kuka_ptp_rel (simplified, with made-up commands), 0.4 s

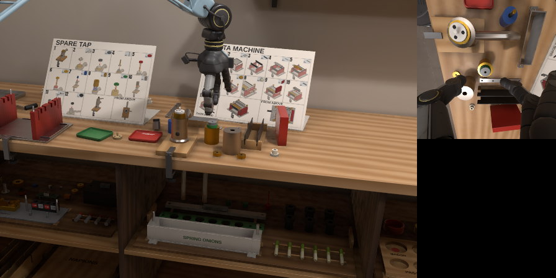R joints 30 52 -15 70 16 58 -48, 724 -516 140, 4 0 -100, 100 1 4, 74, tips 0 -57 176, 30 125 157, 0 40 178, -30 124 157. Torso joints 557. Camera -794 -851 600, 91 21 -35, 23 -97 3

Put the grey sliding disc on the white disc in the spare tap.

PTP_REL {A1 0.03, A2 1.15, A3 0.10, A4 -0.35, A5 -0.21, A6 -0.59, A7 -0.15}
GRIP(54.0)
SET_thumb({thumb_x 0.0, thumb_y 11.9, thumb_z 0.0})
SET_middle({middle_x 0.0, middle_y 0.0, middle_z 0.1})
